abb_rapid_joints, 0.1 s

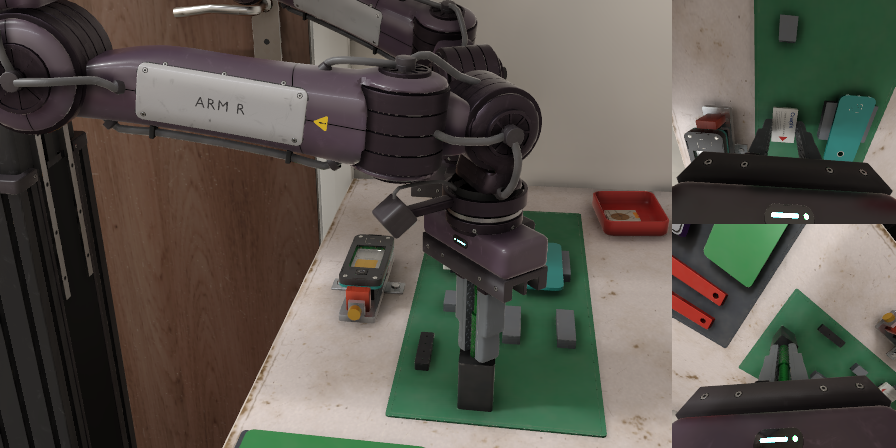R joints 0 2 -5 85 -24 -84 -13, 438 -175 65, 0 0 -100, -68 74 0, 13. L joints 6 8 -27 77 -41 -75 -24, 401 85 26, 0 0 -100, 100 0 0, 33. Torso joints 889. Base. Camera 465 -847 496, -20 88 -42, 98 21 -4
T_ROB_R: MoveAbsJ [-0.1,2.2,-5.2,85.1,-24.2,-84.3,-13.3], vmax, fine, tool0;
T_ROB_R: g_MoveTo 12.9;
T_ROB_L: MoveAbsJ [5.6,8.4,-26.7,76.8,-40.5,-74.6,-24.2], vmax, fine, tool0;
T_ROB_L: g_MoveTo 32.8;
Set_torso [889.1];
Set_base [0.0,0.0,0.0];

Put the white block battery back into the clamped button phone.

T_ROB_R: MoveAbsJ [-0.5,1.7,-5.6,85.5,-19.4,-84.3,-17.7], vmax, fine, tool0;
T_ROB_R: g_MoveTo 0.3;
T_ROB_L: MoveAbsJ [5.6,8.4,-26.8,76.6,-40.4,-74.5,-24.2], vmax, fine, tool0;
T_ROB_L: g_MoveTo 24.9;
